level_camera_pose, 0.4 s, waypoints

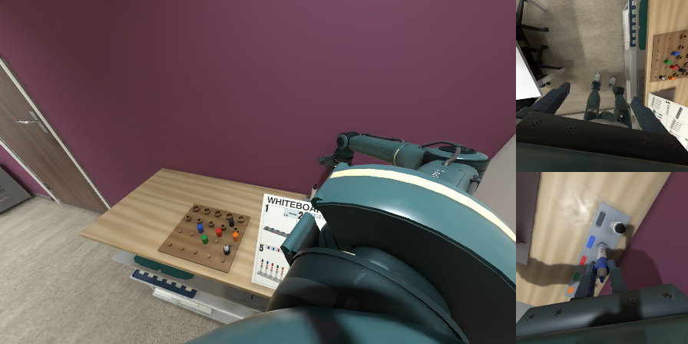R 324 481 565, 0 100 0, -38 0 93, 24. L -372 188 26, 0 100 0, 61 0 79, 110. Base. Head -52 36. Camera 631, 0 59 81, 100 0 0
R581620391500600500462500593024 L407547257500600500561500579110 B500500500 E500500

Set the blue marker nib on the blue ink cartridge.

R581623391499600500490500600019
